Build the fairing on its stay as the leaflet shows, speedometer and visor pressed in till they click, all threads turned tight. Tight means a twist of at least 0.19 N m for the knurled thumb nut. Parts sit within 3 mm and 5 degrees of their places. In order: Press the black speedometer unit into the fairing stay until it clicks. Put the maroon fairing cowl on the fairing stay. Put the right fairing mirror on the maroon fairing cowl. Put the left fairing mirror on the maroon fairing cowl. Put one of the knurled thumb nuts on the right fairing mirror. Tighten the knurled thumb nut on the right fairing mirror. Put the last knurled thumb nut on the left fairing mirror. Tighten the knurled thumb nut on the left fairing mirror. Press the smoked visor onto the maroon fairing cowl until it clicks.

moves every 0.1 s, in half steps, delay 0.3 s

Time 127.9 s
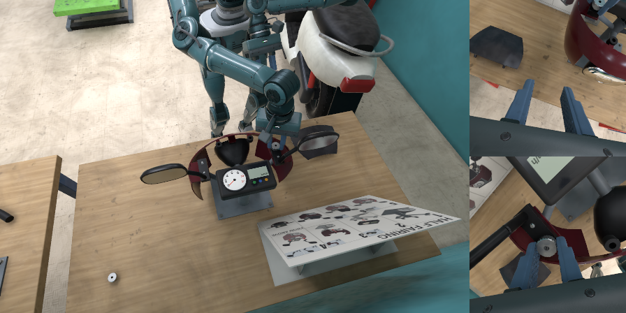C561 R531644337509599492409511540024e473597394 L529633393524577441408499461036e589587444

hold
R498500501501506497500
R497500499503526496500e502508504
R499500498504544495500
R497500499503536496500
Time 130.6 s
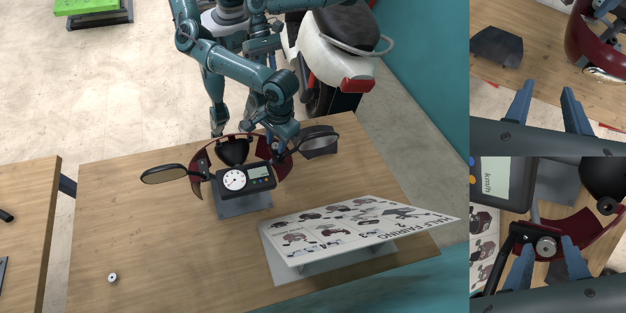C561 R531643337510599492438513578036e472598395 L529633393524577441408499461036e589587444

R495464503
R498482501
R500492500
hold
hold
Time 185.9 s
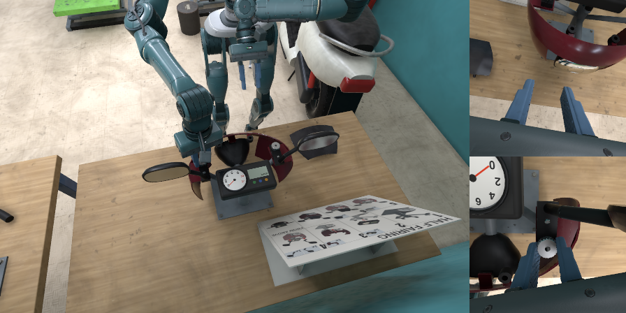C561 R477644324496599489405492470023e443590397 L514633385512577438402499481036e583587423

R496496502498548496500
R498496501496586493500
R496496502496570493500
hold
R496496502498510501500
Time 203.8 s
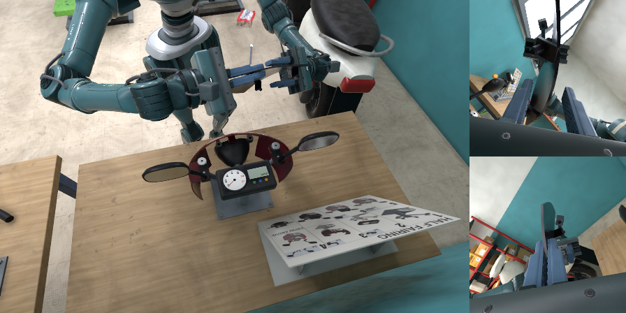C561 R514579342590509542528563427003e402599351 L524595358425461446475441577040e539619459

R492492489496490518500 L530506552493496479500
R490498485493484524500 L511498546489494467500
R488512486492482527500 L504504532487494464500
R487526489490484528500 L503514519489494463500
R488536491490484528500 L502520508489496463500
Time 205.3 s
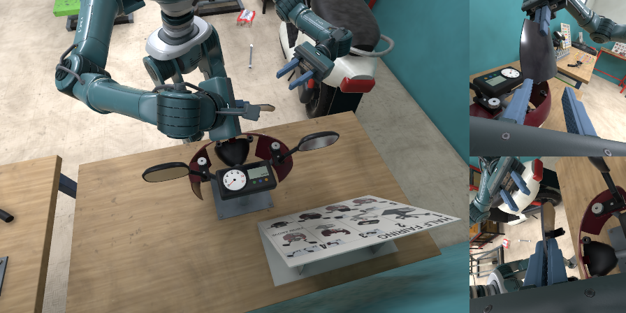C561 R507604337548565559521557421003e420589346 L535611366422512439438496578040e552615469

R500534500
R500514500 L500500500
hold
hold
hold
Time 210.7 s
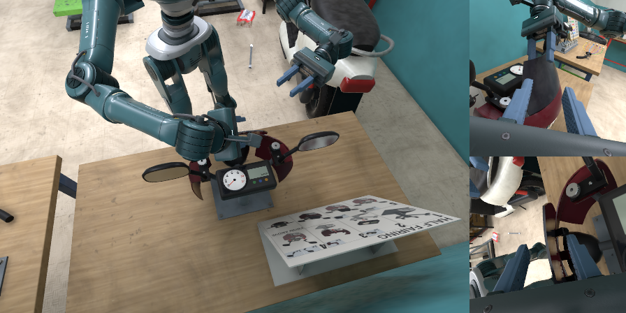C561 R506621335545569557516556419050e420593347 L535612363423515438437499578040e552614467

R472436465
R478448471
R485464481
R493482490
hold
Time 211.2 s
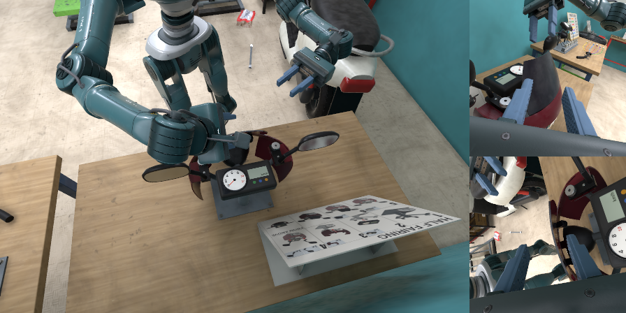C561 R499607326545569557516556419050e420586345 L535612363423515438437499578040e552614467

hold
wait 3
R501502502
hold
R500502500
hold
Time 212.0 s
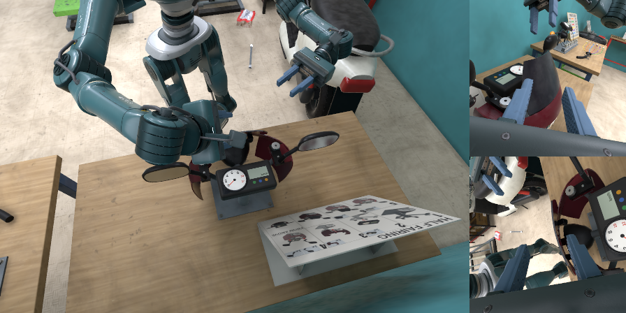C561 R498604325545569557516557419050e421585345 L535612363423515438437499578040e552614467

hold
hold
hold
hold
hold
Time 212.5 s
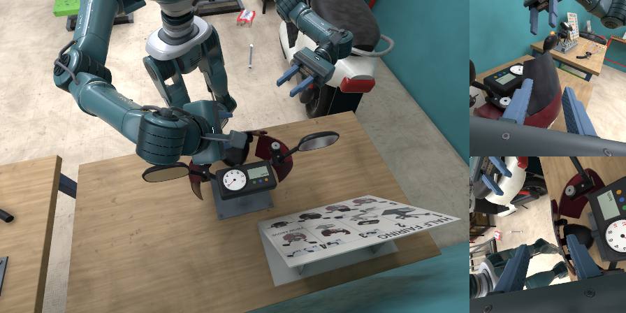C561 R498605325545569557516557419050e421585345 L535612363423515438437499578040e552614467

hold
hold
hold
hold
hold
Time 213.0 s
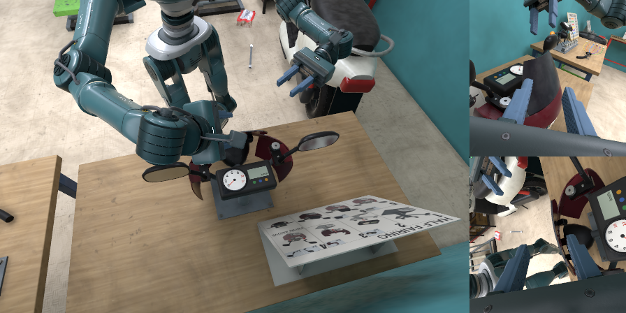C561 R498605325545569557516557419050e421585345 L535612363423515438437499578040e552614467

done
